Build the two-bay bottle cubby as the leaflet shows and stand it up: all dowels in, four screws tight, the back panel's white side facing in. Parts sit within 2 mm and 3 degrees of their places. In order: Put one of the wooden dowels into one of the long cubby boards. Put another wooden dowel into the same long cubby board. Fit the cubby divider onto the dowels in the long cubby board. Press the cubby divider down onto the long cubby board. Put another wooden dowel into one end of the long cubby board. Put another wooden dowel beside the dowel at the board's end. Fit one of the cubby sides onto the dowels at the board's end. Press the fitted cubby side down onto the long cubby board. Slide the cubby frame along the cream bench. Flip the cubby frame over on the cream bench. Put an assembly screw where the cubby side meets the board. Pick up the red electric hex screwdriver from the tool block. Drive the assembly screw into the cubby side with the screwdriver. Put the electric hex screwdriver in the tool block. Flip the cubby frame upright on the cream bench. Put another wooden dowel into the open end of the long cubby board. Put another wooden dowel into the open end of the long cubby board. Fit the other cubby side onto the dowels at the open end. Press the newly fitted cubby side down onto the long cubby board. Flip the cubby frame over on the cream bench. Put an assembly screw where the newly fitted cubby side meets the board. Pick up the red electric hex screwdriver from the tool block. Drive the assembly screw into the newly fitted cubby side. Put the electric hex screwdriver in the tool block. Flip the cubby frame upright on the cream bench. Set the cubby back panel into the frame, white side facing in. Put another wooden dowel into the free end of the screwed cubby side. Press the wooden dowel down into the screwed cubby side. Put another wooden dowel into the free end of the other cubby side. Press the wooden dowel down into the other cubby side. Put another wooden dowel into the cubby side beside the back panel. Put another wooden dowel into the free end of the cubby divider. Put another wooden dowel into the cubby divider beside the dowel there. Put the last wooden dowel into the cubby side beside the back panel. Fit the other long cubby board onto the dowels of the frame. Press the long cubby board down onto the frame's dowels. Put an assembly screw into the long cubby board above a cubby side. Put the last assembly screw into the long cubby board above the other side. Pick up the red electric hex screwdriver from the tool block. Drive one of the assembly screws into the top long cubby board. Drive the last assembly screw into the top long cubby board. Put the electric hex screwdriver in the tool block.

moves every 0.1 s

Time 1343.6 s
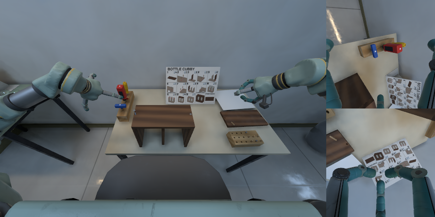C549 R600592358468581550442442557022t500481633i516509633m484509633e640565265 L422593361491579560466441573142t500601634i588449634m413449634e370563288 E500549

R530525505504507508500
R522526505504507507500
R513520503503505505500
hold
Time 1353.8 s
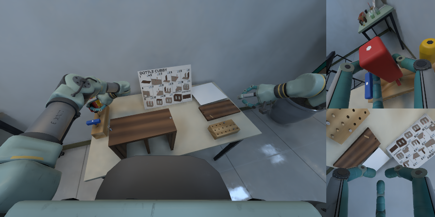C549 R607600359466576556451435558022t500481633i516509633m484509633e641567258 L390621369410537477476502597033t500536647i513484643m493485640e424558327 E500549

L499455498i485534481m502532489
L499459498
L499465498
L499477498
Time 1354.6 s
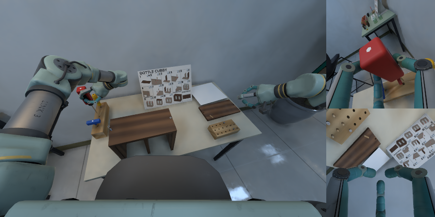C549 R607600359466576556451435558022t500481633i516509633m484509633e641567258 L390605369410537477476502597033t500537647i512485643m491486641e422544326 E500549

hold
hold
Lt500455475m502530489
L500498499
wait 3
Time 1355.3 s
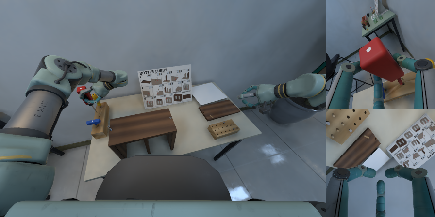C549 R607600359466576556451435558022t500481633i516509633m484509633e641567258 L390605369410537477476502597033t500537647i512485643m491486641e422544326 E500549

R499498498
R499493498e499497504 L499493499e503498501
R499484498e499489504 L499484499e503490501
R499475498e499482504 L499475499e502481501
R499470498e498477504 L500470498e502476501
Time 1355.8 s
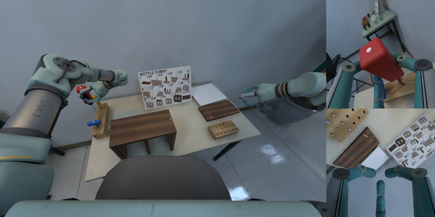C549 R607599359466576556451435558022t500481633i516509633m484509633e641568258 L390604369410537477476502597033t500537647i512485643m491487641e422544326 E500549

R499472499e498475504 L499472498e503477501
R499480499e498481504 L499480498
L499489498t500454474i487532482m502529490
hold
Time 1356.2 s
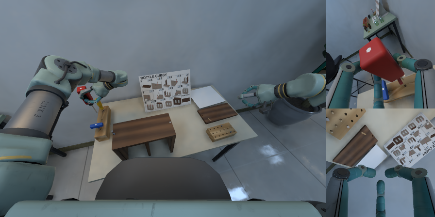C549 R607600359466576556451435558022t500481633i516509633m484509633e641567258 L390605369410537477476502597033t500537647i512485643m491486641e422545326 E500549

hold
hold
hold
hold
R499495497i501501500m499500500 L500497497501499499500
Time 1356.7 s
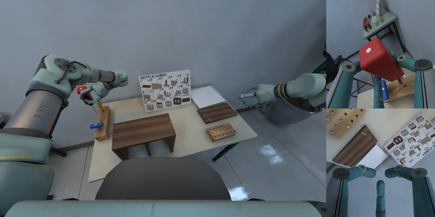C549 R607600359466576555451435558022t500481633i516509633m484509633e641567258 L390605369410537477476502597033t500537647i512485643m490486641e422544326 E500549

R500484493t500492500i508505500m492504500 L503491491503494497500
R502470489500499500500t500486502i515509504m485509504 L506483483506488494500
R503454483500498500500t500485504 L509478475508483492500
R502444478501497500500i509505504m491505504 L510476470509480491500
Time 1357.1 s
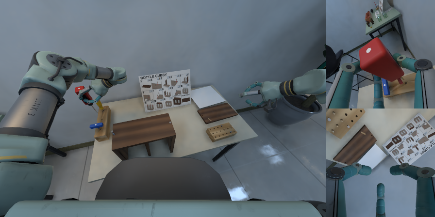C549 R607593357465576555451435558048t500469635i528516636m472516636e642564256 L392602365414542470467499594033t500537647i512485643m490487641e420540325 E500549

R497444475501496501500 L511477467509478491500
R492450476501495501500 L511479466508477492500
R483462477501492502500 L513480466508476492500
R475472477501490502500 L513481466507476492500
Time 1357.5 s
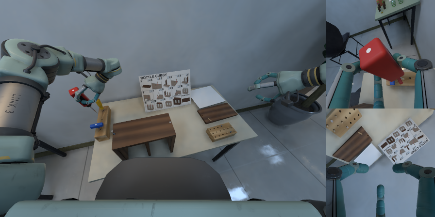C549 R606578350462575554448434555055t500464637i531518637m469518637e644558254 L396596355428553456445495583033t500537647i512485643m490487642e414532322 E500549

R468484478502489503500 L514481466507475493500
R463494478502489503500 L515481466506475493500
R460504479502489504500 L515481467506475494500
R458510480503489505500 L516481468505475494500
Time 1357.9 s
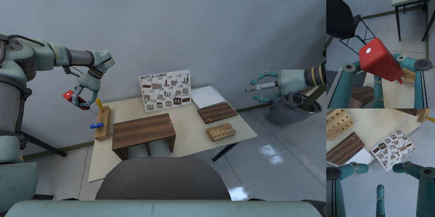C549 R595575344454573551444432547056t500464637i531518637m469518637e644556251 L401591344446562443425494566033t500537647i512485643m490487642e406527317 E500549

R456516480503489505500 L517482470504475494500
R454520480503489506500 L518481471503475495500e484489487
R454522480503490506500 L519481472502474495500e483491486
R455522481503491506500 L520480472501473495500e482492485
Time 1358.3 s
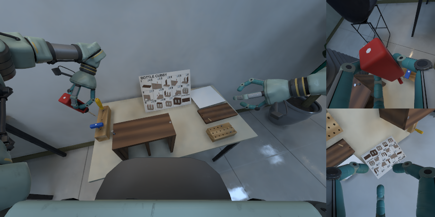C549 R581580338444568547443427538056t500464637i531518637m469518637e645556249 L407586335466567434410497543033t500537647i512485643m490487642e399523312 E500549

R457522481503492507500 L521480473500472495500i488532483m503530489e481494484
R457523480504492507500 L521479474500472495500e480495484
R455524479504492508500 L521479475499472496500
R453525478504492508500 L522479477498472496500
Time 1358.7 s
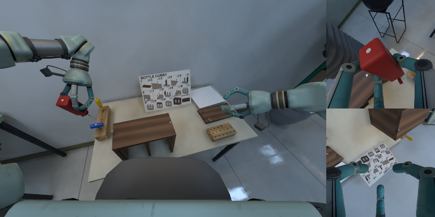C549 R567588333436562544446422531056t500464637i531518637m469518637e645559249 L415580327491568428401502514033t500537647i512485643m490487642e392522306 E500549

R454524478504493508500 L522480479497473496500e477511485
R457523479504494508500 L522481482496474496500e478512484
R457523478504494509500 L521481484495474496500e480511485
R455524477505494510500 L521481486494474496500e480515485
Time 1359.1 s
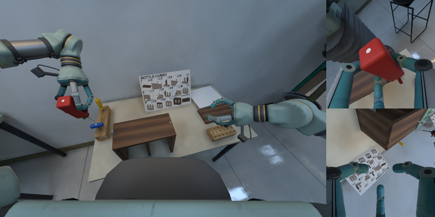C549 R553596327427554542451416523056t500464637i531518637m469518637e644566250 L422574321515566426401506485033t500537647i512485643m490487642e384526301 E500549

R454524476505495510500 L521481487493475496500e481518486
R455523477505496510500 L520482489493475496500
R457521478504497510500 L520484491492475496500
R459520479504497510500 L519485493491475495500
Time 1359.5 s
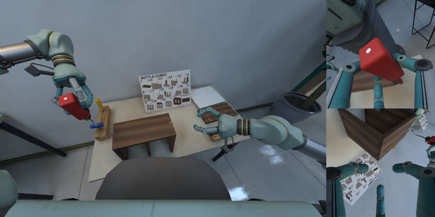C549 R538603320420544541459410517056t500464637i531518637m469518637e640579252 L429569318537559429409508459033t500537647i512485643m490487642e377532296 E500549

R458520478505498511500e475559493 L519487495490476495500
R457520478505498512500e467569485 L519489498489476495500
R456519478506500513500e458576476 L519493500489477495500
R457519479506501513500e452574469 L519497502489478495500
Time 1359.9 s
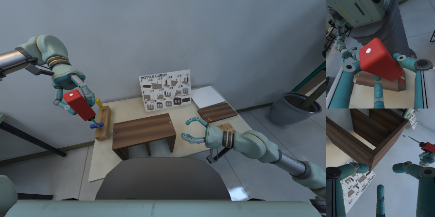C549 R525609314414531541471405511056t500464637i531518637m469518637e631599248 L436566317558549435423506436033t500537647i511485643m490487642e372539291 E500549

R459518480506502513500e452564467 L518502505489479495500
R461518482505503513500 L517506507489481495500
R463517484505504514500 L512506506492486496500
R464517487505505514500 L507503503495492498500
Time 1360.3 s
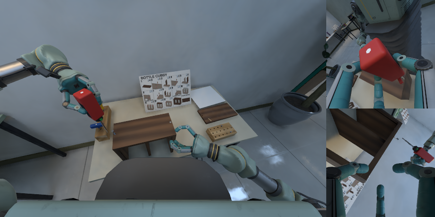C549 R512615309412516545485401505056t500464637i531518637m469518637e617618238 L442567320573539443438501421033t500537647i511485643m490487642e370543289 E500549

R466515492505506513500
R470513496505506512500
R480509498
hold
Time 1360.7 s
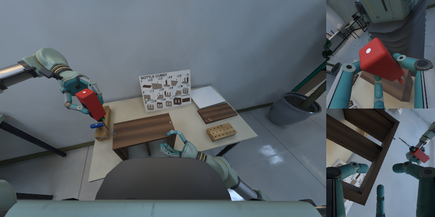C549 R502619308414502550498400500056t500464637i531518637m469518637e605626232 L443567320575537445441500420033t500537647i511485643m490487642e370544288 E500549

R497501499
hold
hold
hold
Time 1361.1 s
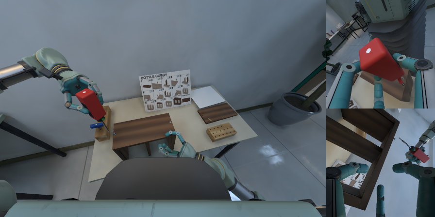C549 R501620308414500551499400500056t500464637i531518637m469518637e604627231 L442567320575537445441500420033t500537647i511485643m490487642e369544288 E500549

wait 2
L502498498
L503498498
hold
R501499499
hold
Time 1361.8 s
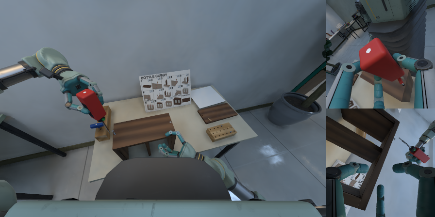C549 R501620308414500551499400500056t500464637i531518637m469518637e604627231 L443567320575537445441500420033t500537647i511485643m490487642e369544288 E500549

hold
R500499507 L503500499502500500500
R498499514500500501500e497503517 L504501499505500501500
R496498522e495504525 L506502499507500501500
R495498526e494504529 L506502499508500501500
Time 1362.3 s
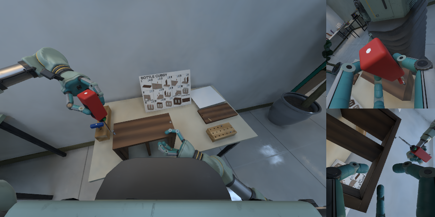C549 R500620311414500551500400500056t500464637i531518637m469518637e603628235 L444568320575539446441503420033t500537647i511485643m490487642e369544288 E500549

R496498526
R497499523
R498499515
hold
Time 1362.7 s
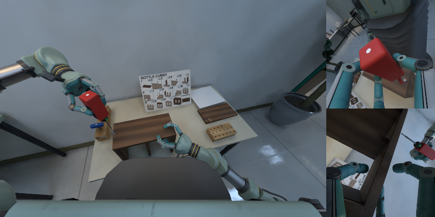C549 R499619319414500551500400500056t500464637i531518637m469518637e602629242 L445569320575542448441507420033t500537647i511485643m490487642e369544287 E500549

R500498502
Rt500502498i497498495m503498495
Rt500506495i496498495m504498495
Rt500505496i496498496m504498496
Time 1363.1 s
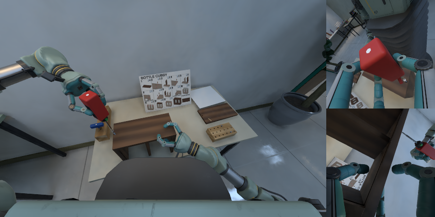C549 R499619320414500551500400500050t500467635i528516634m472516634e601629243 L445569320575542448441507420033t500537647i511485643m490487642e369544287 E500549

Ri496498499m504498499
Ri495497500m505497500
hold
Rt500502500i496497500m505498500
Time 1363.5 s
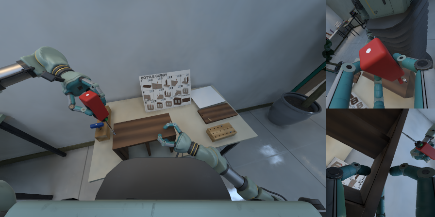C549 R499619320414500551500400500041t500470633i524514633m476513633e601629243 L445569320575542448441507420033t500537647i511485643m490487642e369544287 E500549

Ri496497500m505497500
Rt500502500i495497500m505497500
Rt500506500i495498500m504497500
Ri495498500m505497500
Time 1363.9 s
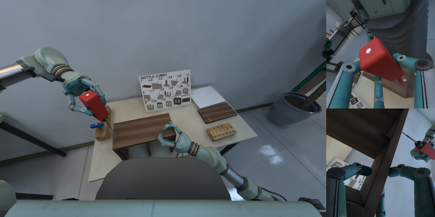C549 R499619320414500551500400500031t500473633i519511633m482510633e601629243 L445569320575542448441507420033t500537647i511485643m490487642e369544287 E500549

Rt500505500i495498500m505497500
Rt500504500i496497500m505497500
Rt500504500i496497500m501500500
Rt500505500i495497500
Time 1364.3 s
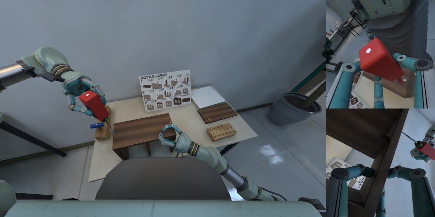C549 R499619320414500551500400500020t500478633i514508633m486508633e601629243 L445569320575542448441507420033t500537647i511485643m490487642e369544287 E500549

Rt500500499i495497499
Rt500499499i495496499
Rt500502499i499498498m501499499
Rt500511495i488492490m512492491
Rt500520488i479486478m522486480 Li489532483m504530488
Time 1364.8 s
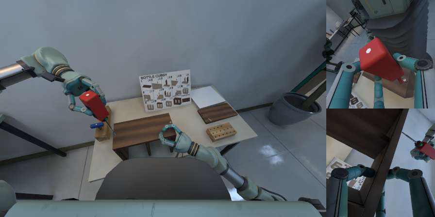C549 R499619320414500551500400500016t500480633i510508633m487508632e601629243 L445569320575542448441507420033t500537647i511485643m490487642e369544287 E500549

Rt500524482i474482469m526484472
Ri480482476m521484476
Rt500525481m522484476
Ri480481476
Ri480481475
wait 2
L500499499
L500500500
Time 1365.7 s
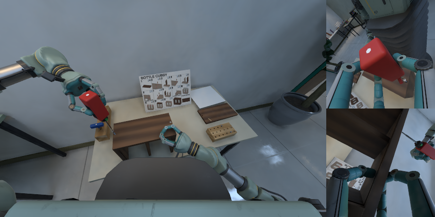C549 R499619320414500551500400500010t500481633i505508631m493508630e601629243 L445569320575542448441507420033t500537647i512485643m490487642e369544287 E500549

Rt500525479i481480475m522483474
L500499500
hold
hold
hold
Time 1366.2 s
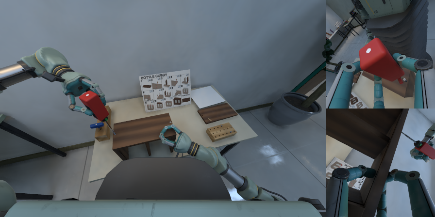C549 R499619320414500551500400500010t500481633i505508631m493508630e601629243 L444570320575542448441507420033t500537647i512485643m490487642e369544287 E500549

Ri481479476
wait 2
L501499498
Ri482478476
L501500498
L501501498
L501501499
